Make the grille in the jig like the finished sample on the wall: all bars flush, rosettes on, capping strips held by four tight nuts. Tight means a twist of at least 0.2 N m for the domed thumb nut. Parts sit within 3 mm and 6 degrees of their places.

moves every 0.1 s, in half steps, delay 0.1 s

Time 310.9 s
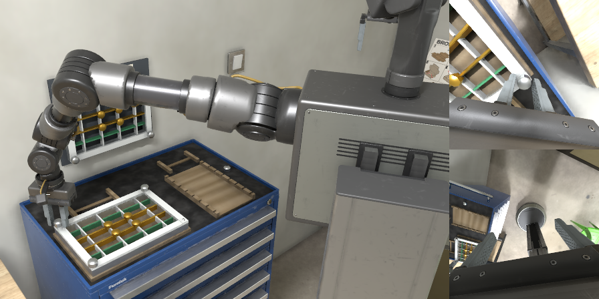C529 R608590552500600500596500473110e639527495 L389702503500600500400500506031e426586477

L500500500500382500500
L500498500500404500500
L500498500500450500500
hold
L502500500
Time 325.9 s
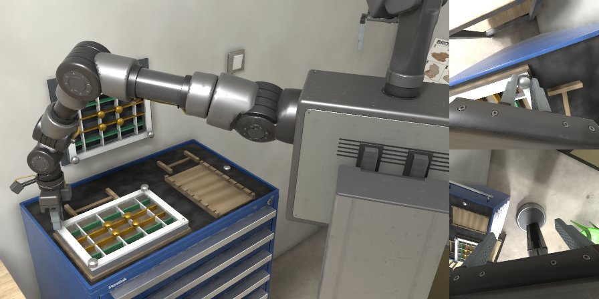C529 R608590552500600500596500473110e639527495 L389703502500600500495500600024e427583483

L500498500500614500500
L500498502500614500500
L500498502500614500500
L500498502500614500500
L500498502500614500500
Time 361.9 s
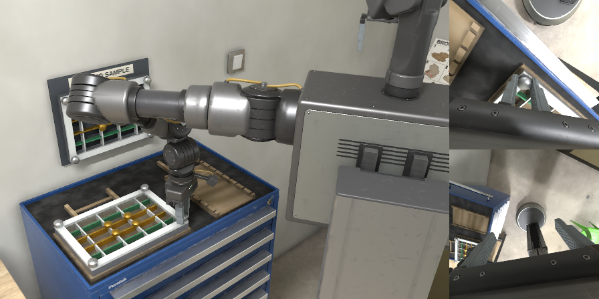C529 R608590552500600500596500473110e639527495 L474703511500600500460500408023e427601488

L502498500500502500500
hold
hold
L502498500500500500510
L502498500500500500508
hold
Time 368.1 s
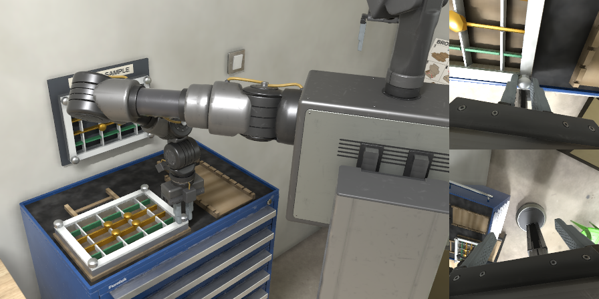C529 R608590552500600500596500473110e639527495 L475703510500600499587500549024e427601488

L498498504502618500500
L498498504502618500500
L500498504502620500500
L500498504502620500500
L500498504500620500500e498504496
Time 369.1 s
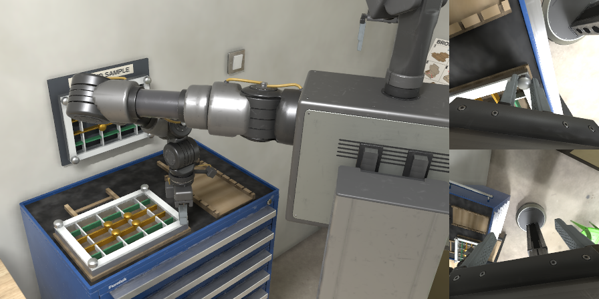C529 R608590552500600500596500473110e639527495 L474703511500600500506500400024e427601488

L502498502500596500500
L502498502500550500500
hold
L502498500
L502498500500500500500
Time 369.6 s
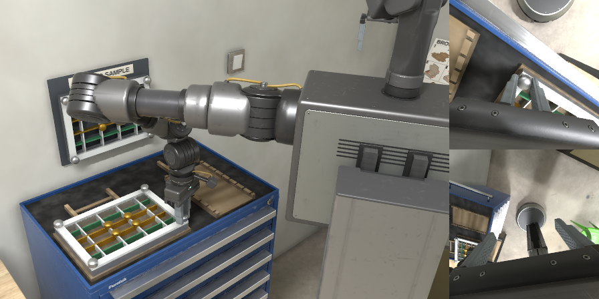C529 R608590552500600500596500473110e639527495 L474703511500600500454500411024e427601489

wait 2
L502498500500500500510
L502498500500500498507
hold
L500498500500500500500
L500500500500492502500
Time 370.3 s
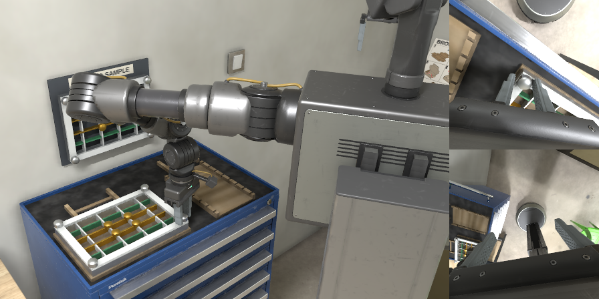C529 R608590552500600500596500473110e639527495 L474703511501600500454500411034e427601488

L500500500500456500500e500504496
L500500500500414500500
L500500500500388500500
L500500498500382500500
L500500498500382500500
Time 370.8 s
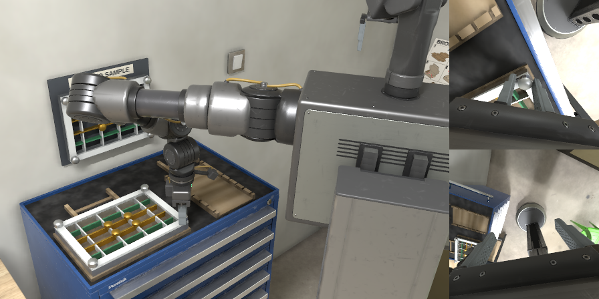C529 R608590552500600500596500473110e639527495 L474703511500600500510500400031e427601488

L500500498500380500500e500502496
L502500500500382500500
L502498502500384500500
L500498500500384500500
L500500500500384500500
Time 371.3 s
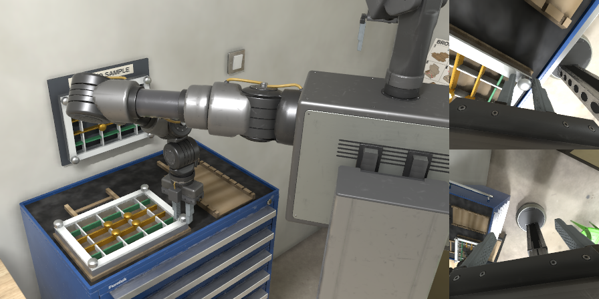C529 R608590552500600500596500473110e639528495 L474703511500600500589500455031e427601488

L500500500500380500500e500502498
L500500498500380500500
L500498500500382500500
L500500498498384500500
L500500500498382500500
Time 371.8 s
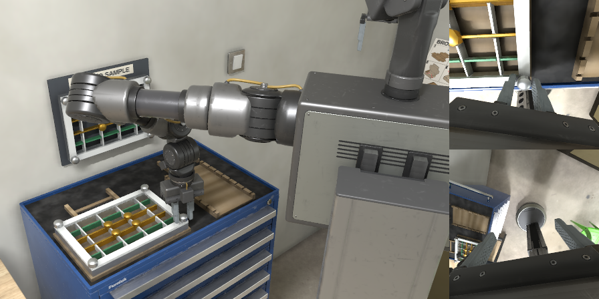C529 R608590552500600500596500473110e638528495 L474703511500600500586499552031e427601488

L500500500500380500500e500502498
Re504496502 L502500502500382502500
L502500500500384500500e500502498
L500500500500384500500
L500500498500382500500
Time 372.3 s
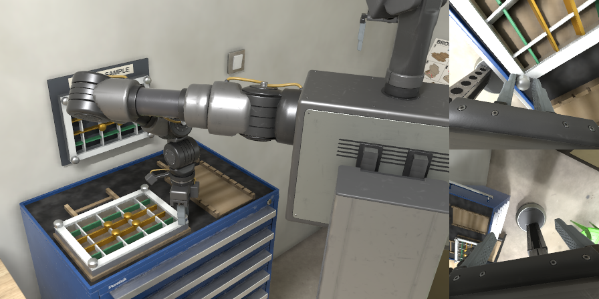C529 R608590552500600500596500473110e639527495 L474703511500600500502500600031e427601489

L500498498498382500500
L502498500500382500500
L502500500500382500500e500504498
L502500500500384500500
L500500500500382500500
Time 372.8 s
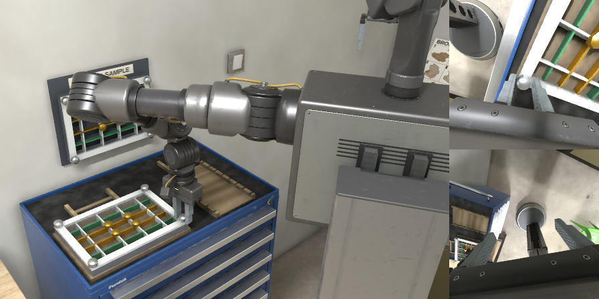C529 R608590552500600500596500473110e639527495 L474703511500600500417500555031e427601488

L500500498500388500500
L500500500500428500500
L500500500500468500500
hold
hold
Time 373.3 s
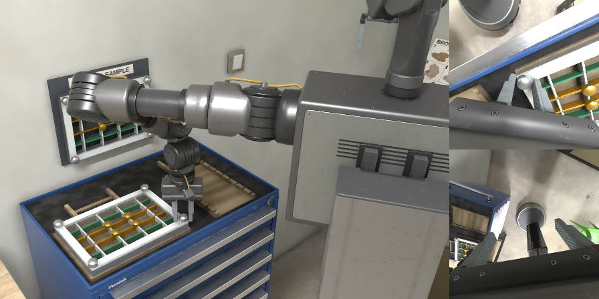C529 R608590552500600500596500473110e639527495 L474703511500600500400500495031e427601488

hold
L502498498500500500469
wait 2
L500500500
L500500500500524500500
L500500500500568500500
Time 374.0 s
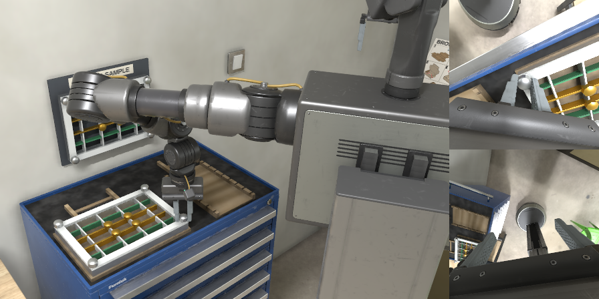C529 R608590552500600500596500473110e639527495 L474703511500600500400500495024e427601489

L500500500500602500500
L500500500500616500500e500502496
L498500500500618500500
L498500500500620500500
L498500500500618500500
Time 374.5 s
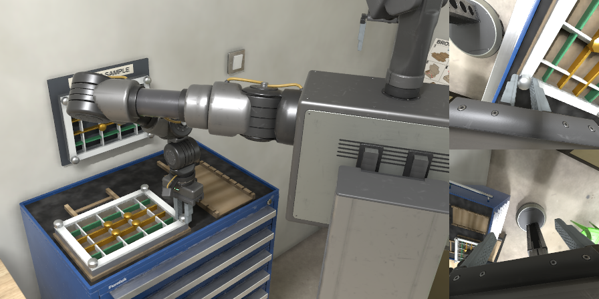C529 R608590552500600500596500473110e639527495 L475703511500600500426500567024e427601488

L498500502500620500500e500502496
L498500502500618500500
L498500502500618500500
L498500502500618500500
L498500502500618500500
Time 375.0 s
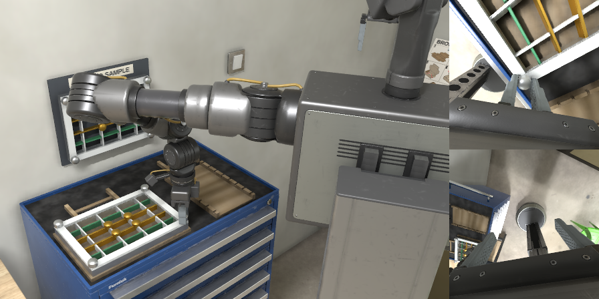C529 R608590552500600500596500473110e639527495 L475703511501600500517500599024e427601488

L498500502500618500500e502502498
L498500502502620500500
L498500502502620500500
L498500502502618500500
L498498502502618500500e500502494
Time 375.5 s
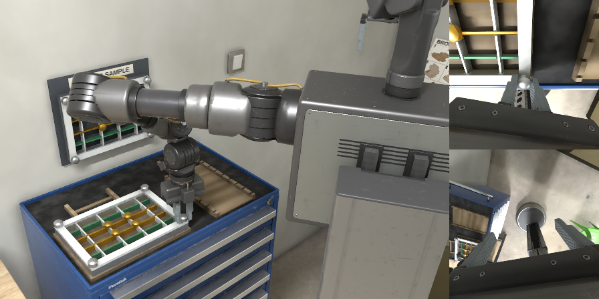C529 R608590552500600500596500473110e639527495 L475703510500600500593500538024e427601488

Re500500500 L500498504502618500500
L500498504502618500500e502504494
L500498504500618500500
L500498502500616500500
L500498502500618500500
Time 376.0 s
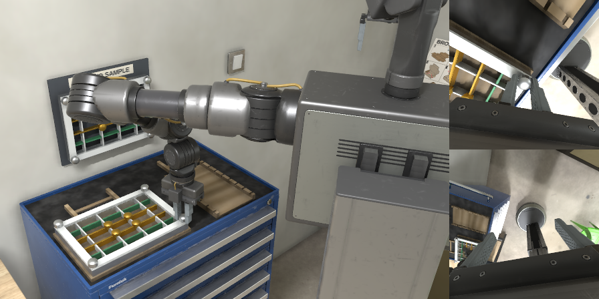C529 R608590552500600500596500473110e639527495 L474703511500600500581500442024e427602488

L500498502500618500500
L500498502500620498500
L500498502500620498500e498502492
L500498502500618500500
L500498502502594500500
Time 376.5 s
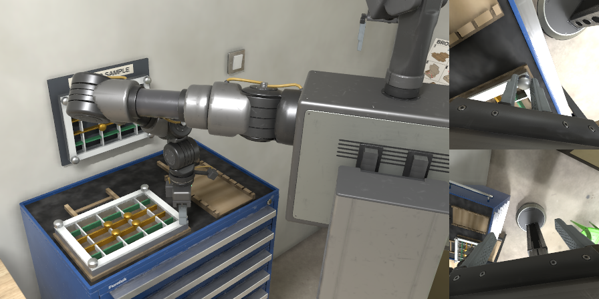C529 R608590552500600500596500473110e639528495 L474703511500600500494500400024e427601488

L500498502500550500500
L500498502500516500500
hold
hold
L500498502500500500510
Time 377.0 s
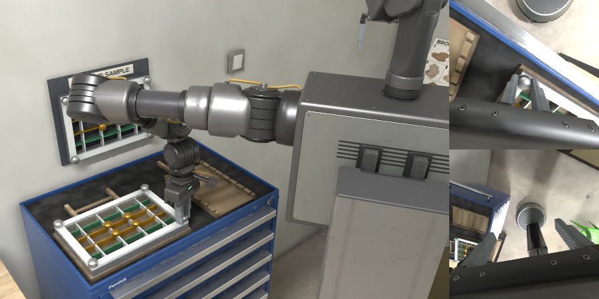C529 R608590552500600500596500473110e638528495 L474703511500600500453500412024e427601488

L500498502502500500507
hold
L500500498500498500500
L500500498500490500500
L500500498500454500500
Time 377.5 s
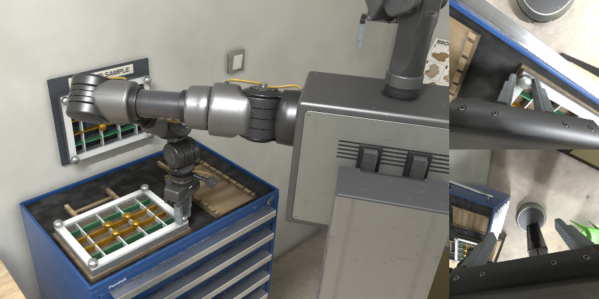C529 R608590552500600500596500473110e638528495 L474703511500600500452501412031e427601488

L500500500500414500500
L500500500498390500500
L502500500500384500500e502504498
L502498500500384500500
L502498500500382500500
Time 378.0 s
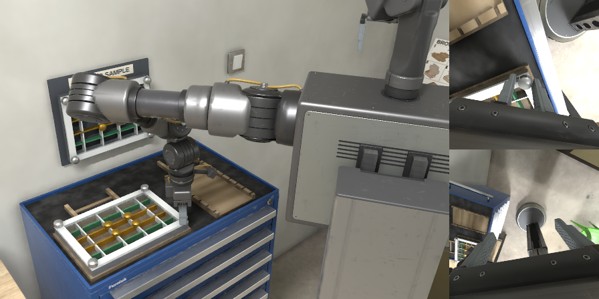C529 R608590552500600500596500473110e638528495 L474703511500600500518500402031e427601488

L500500498498382500500
L500500500500382500500
L500500500500382500500
L500500498500382500500e500502496
L500500500500382500500
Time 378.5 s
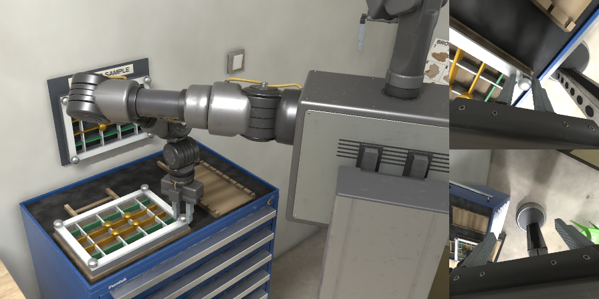C529 R608590552500600500596500473110e639527495 L474703511500600500593500463031e427601488

L500498500500384500500
L500498500500382502500
L502500498500382502500
L502500500500382500500
L500500500500384500500e500502496
